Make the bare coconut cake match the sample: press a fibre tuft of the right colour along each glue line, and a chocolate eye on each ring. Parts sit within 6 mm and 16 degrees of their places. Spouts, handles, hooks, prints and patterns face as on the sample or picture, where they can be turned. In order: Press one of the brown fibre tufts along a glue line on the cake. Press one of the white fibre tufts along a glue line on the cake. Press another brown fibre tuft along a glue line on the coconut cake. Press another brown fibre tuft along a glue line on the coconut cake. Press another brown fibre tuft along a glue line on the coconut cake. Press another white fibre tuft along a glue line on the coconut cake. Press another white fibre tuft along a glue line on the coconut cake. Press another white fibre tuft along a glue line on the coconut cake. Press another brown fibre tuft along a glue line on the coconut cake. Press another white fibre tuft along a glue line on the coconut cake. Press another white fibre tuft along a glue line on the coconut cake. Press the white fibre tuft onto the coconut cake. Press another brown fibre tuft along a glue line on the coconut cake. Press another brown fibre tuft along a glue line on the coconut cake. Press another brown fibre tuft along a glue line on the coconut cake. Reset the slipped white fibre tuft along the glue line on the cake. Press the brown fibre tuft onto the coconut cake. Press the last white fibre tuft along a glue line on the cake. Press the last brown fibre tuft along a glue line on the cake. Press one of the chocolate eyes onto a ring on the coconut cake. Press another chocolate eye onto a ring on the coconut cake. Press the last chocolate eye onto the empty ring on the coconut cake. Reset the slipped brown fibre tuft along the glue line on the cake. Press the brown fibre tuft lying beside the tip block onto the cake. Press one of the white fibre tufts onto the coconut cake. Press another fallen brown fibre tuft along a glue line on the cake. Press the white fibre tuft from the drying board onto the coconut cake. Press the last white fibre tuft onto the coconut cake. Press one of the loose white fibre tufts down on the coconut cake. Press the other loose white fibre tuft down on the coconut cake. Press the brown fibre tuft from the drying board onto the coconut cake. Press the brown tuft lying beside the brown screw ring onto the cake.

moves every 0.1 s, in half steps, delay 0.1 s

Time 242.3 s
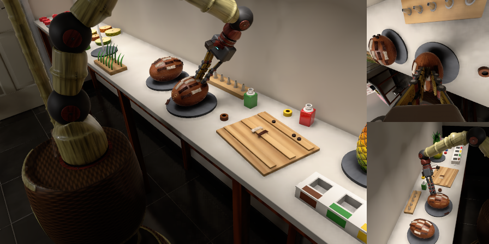C534 R506633526447583519550548428018e456524478

hold
hold
hold
hold
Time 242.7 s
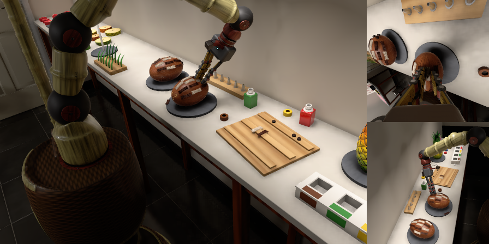C534 R506633526447583519550548428018e456524478

R499496498
R505486495499498498500
R509474496
R498474506497498495500
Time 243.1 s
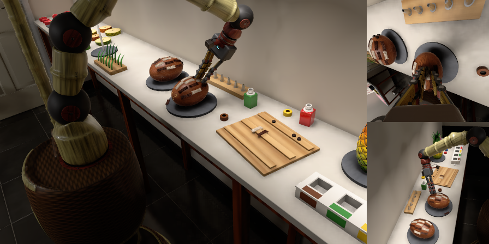C534 R507631526448584518551547428018e456524478

R486482515
R484494514499500498500
R490504506
R494506500
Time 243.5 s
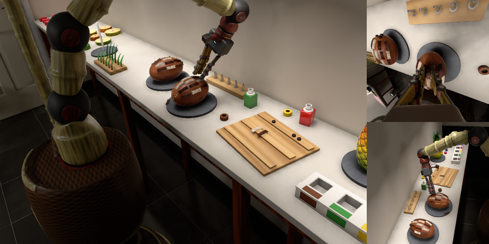C534 R504630529450585517553545428018e453522479

R494504498
hold
R497500497
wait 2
R497502497
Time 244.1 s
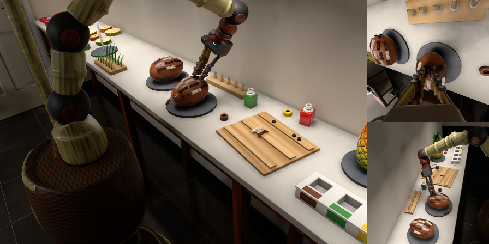C534 R504630529450585517553545428018e453522479

hold
hold
R499498498
R501492496
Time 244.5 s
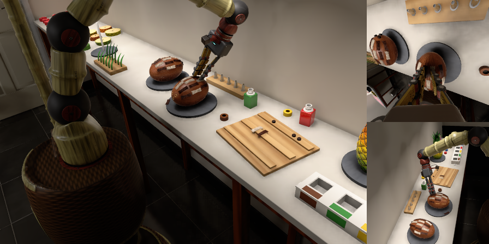C534 R504630529450585517553545428018e453522479

R505484495
R508478494498500499500
R504478499493500496500
R498478506488500491500
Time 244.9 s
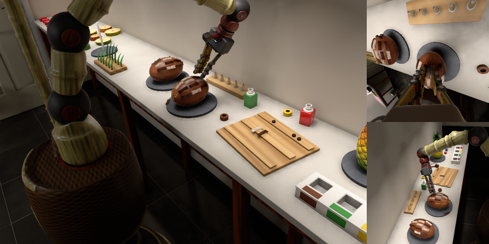C534 R505627528450585515552544427018e453522479

R492478514481500485500
R487480519475502483500
R484488523472502480500
R483496525470502480500
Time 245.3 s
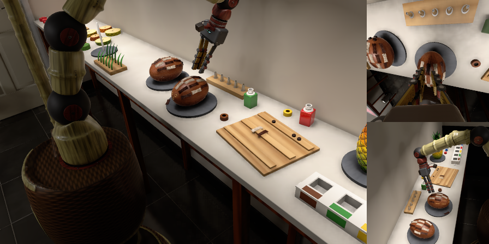C534 R504624532460592502556526421018e448519482

R481500524470502480500
R481502524471502478500
R482504522471500478500
R482506520470500480500
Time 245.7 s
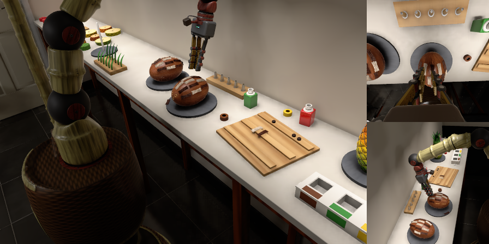C534 R500625539477595478557494418018e441519491

R482510520470502480500
R480514520470502480500
R480514520472502480500
R483514516476502481500
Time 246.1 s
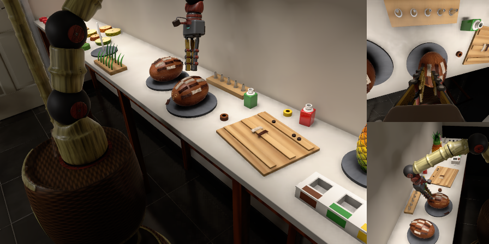C534 R496628543489590459554470421018e439521499

R487512509483500487500
R491512502487500493500
R497506497
R497502497499500498500
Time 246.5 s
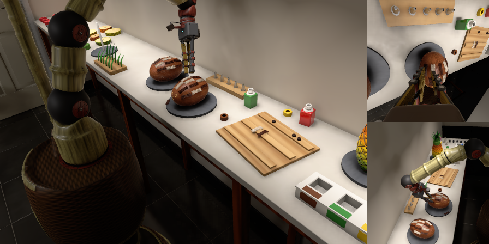C534 R494631545497585447550456426018e438525507

hold
hold
R499498498500500500500
hold
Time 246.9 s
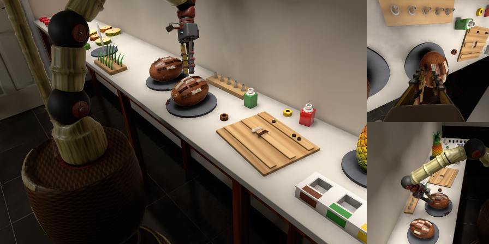C534 R494631545498585447550455426018e438525507

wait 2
R499496496
hold
R501496496
hold
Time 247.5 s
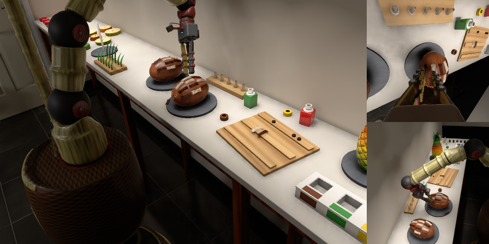C534 R494631545498585447550455426018e438525507

hold
hold
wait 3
R485484494504494501503
R470472488506488502500
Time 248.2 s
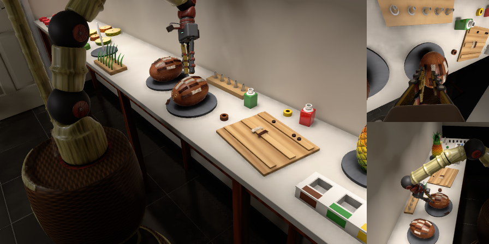C534 R494631545498585447550455426018e438525507

R456468478510482501500
R449474472514476504500
R446482469515474504503
R446492469515472504500
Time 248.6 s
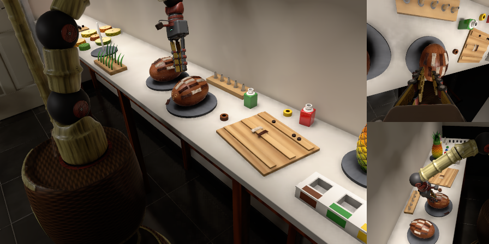C534 R483626540505590456564463432021e425515494

R446500467515472504500
R450504468515472504500
R452510471515472504500
R456516472515470504500
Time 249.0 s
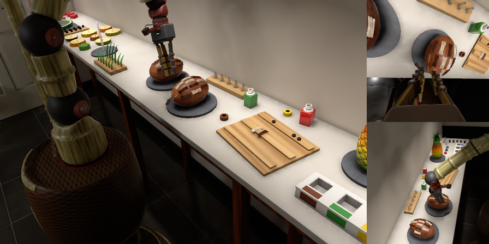C534 R473627534511594467577471442021e417510483

R459526475515470504500
R462534478515472504500
R472542482515472504500
R483550487515472504500
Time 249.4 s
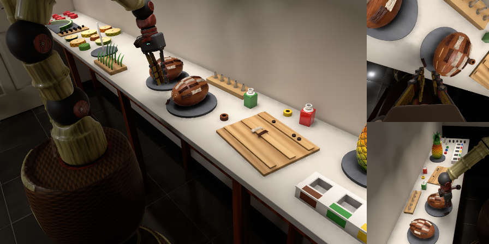C534 R464635529514598483590480460021e407507469

R497554497514474504500
R508552502512476503500
R511540505510482503500
R510528503508488502500
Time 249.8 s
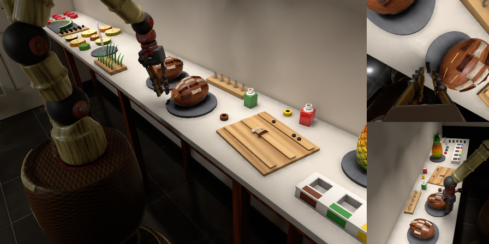C534 R464646530514599493595485474021e408509470

R506516500506494500500
R501506496
R499500496
hold
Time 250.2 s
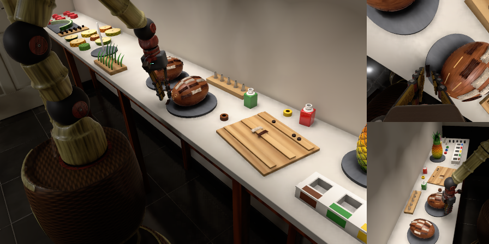C534 R465650530514599497596486477021e410509471

hold
hold
hold
R499496498500498500500
hold
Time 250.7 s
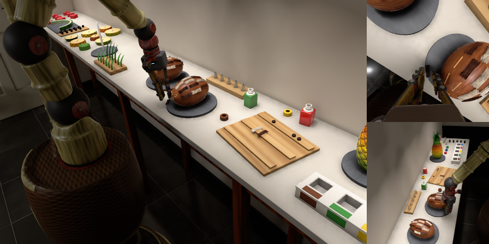C534 R466650530514599497596486478021e410510471

hold
R499508498500498506500
R498518499503496511500
R501520498
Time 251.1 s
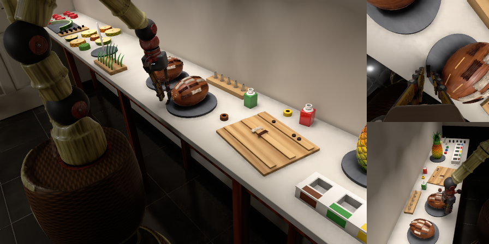C534 R465651530511599497597489479021e411510472

R499514498
R497504497
hold
hold
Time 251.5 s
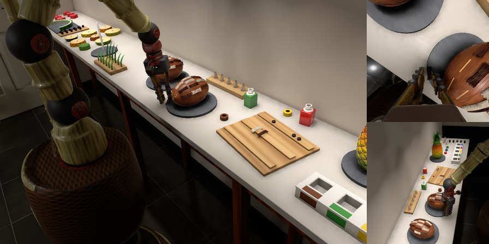C534 R465654530509600498598491480021e413511474

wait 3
R501498498
R501500496
hold
R499500498
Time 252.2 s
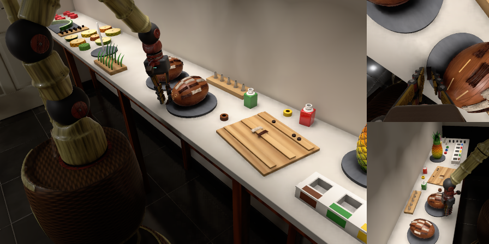C534 R466655530509600498598491480021e413511474

R499500498
R499502498
hold
R499500498
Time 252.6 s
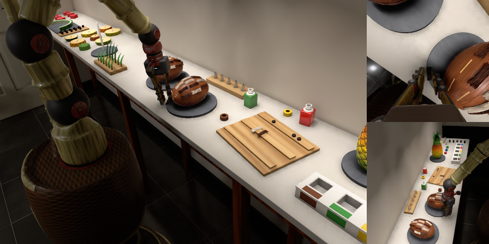C534 R466655530509600498598491480021e414511474

R499500498
R501500498
R501500496
R499502496
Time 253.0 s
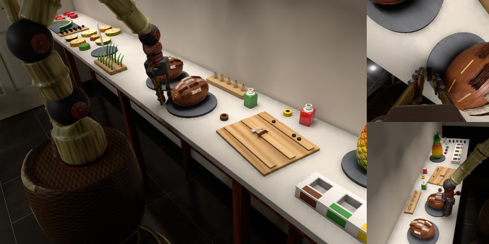C534 R466656530509600498598491480021e414511475

hold
R499496498
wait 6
R501496498500500500488
hold
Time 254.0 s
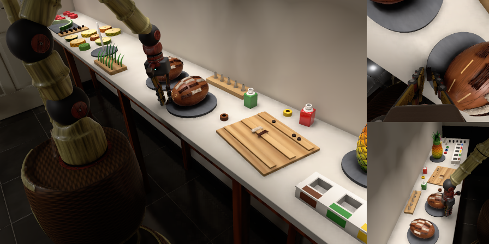C534 R466656530509600498598491480021e414511475

hold
hold
hold
hold
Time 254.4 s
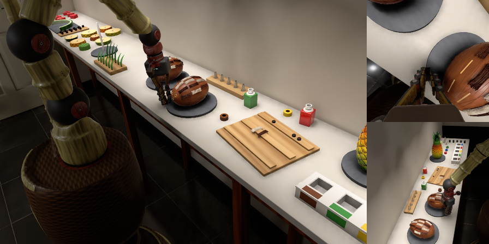C534 R466656530509600498598491480012e414511475

R499494498
R499488498500500500497
R497482497
R494474498
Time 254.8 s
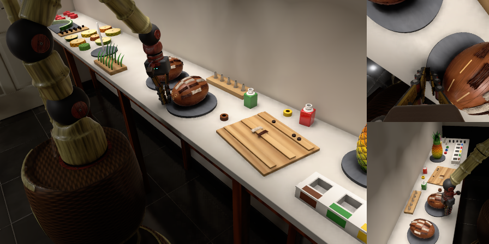C534 R466655530509600498598491480011e413511474

R492466498
R493452494500498500500
R495440488499494502500
R497424479499492502500
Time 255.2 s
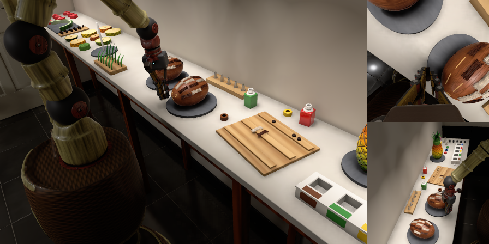C534 R464647529509600498598491481011e408508468

R501414465499490502500
R509412451499486502500
R516418440499484502500
R529430429499484502500
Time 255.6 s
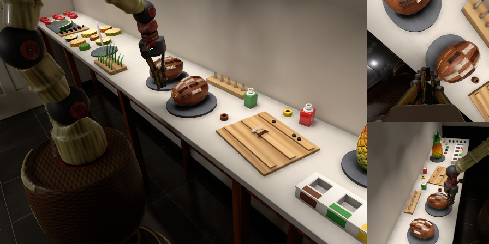C534 R465629521508600499599492490011e398505455

R542446420497484503500
R551466416497482503500
R560484414498480501500
R567500416498480501500
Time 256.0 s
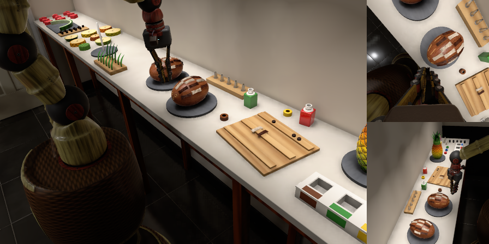C534 R475619505505600501600495503011e394504452

R570514421498482501500
R573528426496482501500
R574534430496480499500
R575540435498480499500
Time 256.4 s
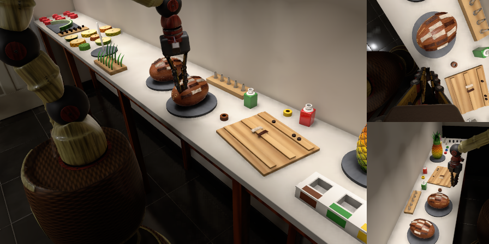C534 R490623489503600501598497518011e404504456

R576544439498482501500
R578548446498482501500
R579550450498482499500
R578552454498484499500
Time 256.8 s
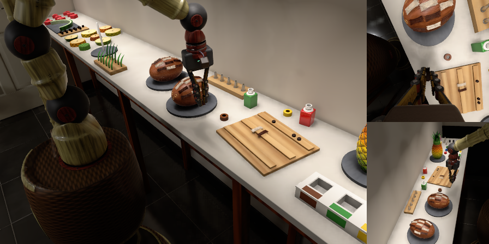C534 R507633477500600501595499531011e422508459

R579552459498484499500
R575550466498486499500
R567546474499490498500
R550536484499492498500
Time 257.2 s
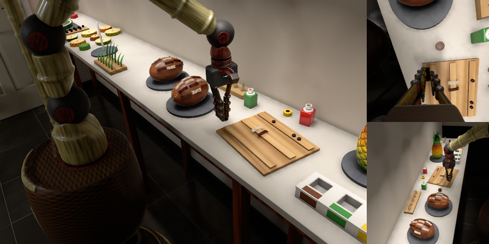C534 R523644469499600500591501541011e441514459

R531526492
R515516498
R504508499
R500502500501498498500
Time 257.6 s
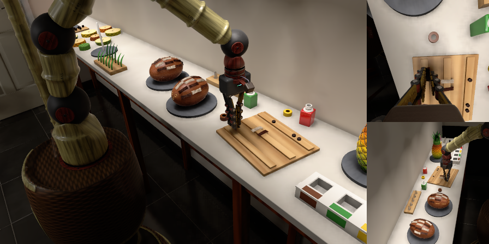C534 R530650467499600500590501544011e446517459

hold
hold
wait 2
R498498501
R497498503
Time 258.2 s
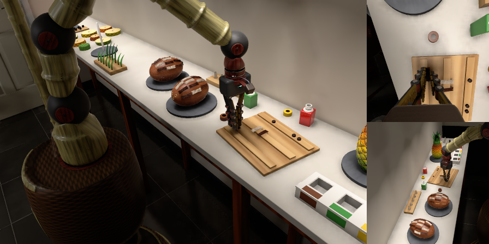C534 R530650467500600500590500545011e446517459

hold
hold
hold
R494506498
R494516498
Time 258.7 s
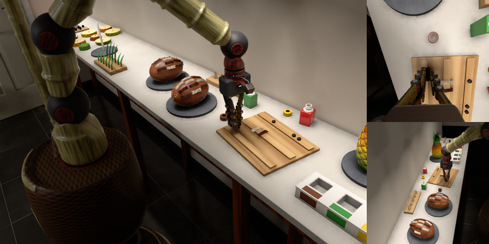C534 R530650468500600500590500545011e446517459

R494516498
R498510499500500500504
hold
R498498499
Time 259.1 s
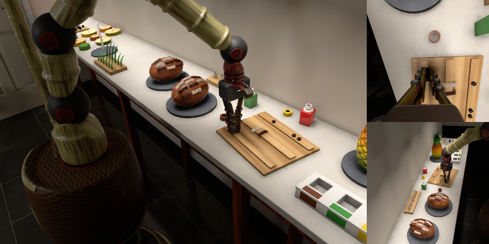C534 R529654468500600500590500545011e448518459

hold
hold
hold
R498496499500500500510
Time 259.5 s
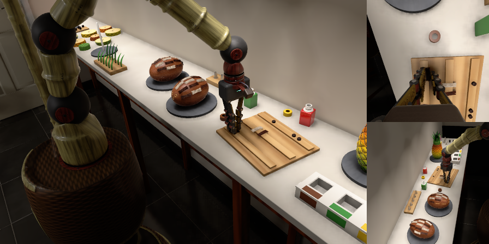C534 R529654468500600500590500545015e448518459

hold
hold
hold
R498496499500500500509
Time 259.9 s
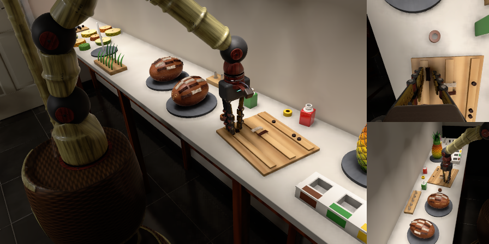C534 R529654468500600500590500545025e448518459

hold
hold
hold
R499496502
R505496505
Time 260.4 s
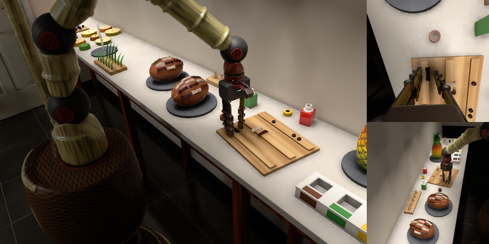C534 R529654468500600500590500545034e448518459

R513498507
R513498505
R509498504
R505496503
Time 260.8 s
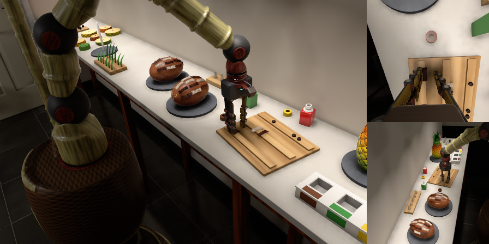C534 R531654469499600500589500545034e450519460

R503496503
R503496503
R503498503
R505498503
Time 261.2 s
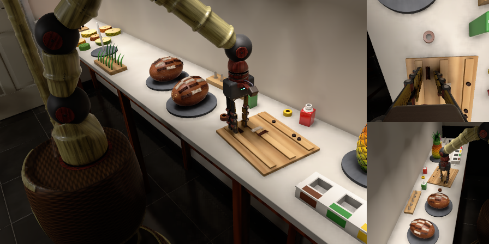C534 R533654470500600500590500545034e451520460

R505496503
R505496503
R505498503
R505498503
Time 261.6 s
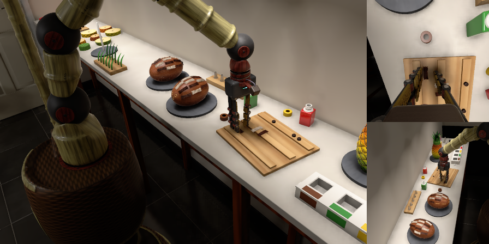C534 R535654471499600500590500545034e452520461

R505496503
hold
R500494500
R495484497
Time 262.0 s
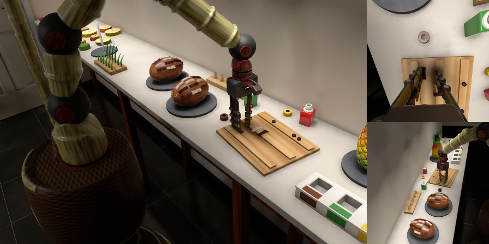C534 R536654471499600500590501545034e453521461

R489476495
R491478496
R494486498
hold
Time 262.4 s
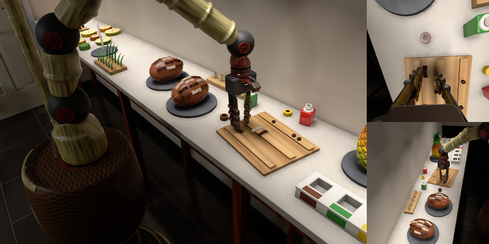C534 R534650470500600500590500545034e450519460

hold
R496498499
hold
hold
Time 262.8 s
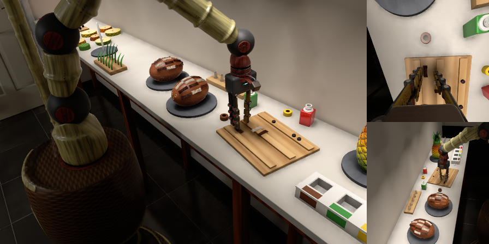C534 R534650470500600500590500545034e450519460

hold
hold
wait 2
R496504499500500500474
R497510497
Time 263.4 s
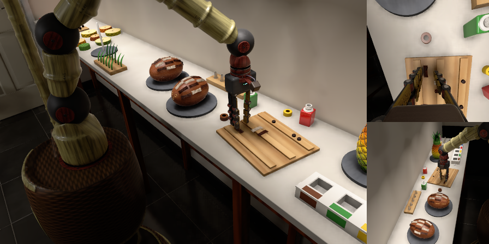C534 R534651470500600500590500545034e450519460

hold
R498502499
R498504499
R498510499
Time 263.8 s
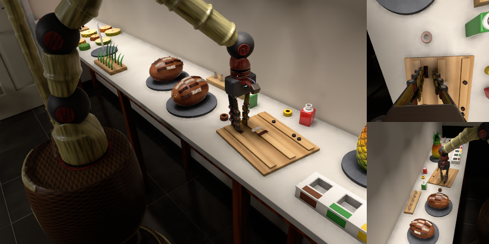C534 R534653470499600500590500545016e451520460

R498508499
hold
hold
hold
hold
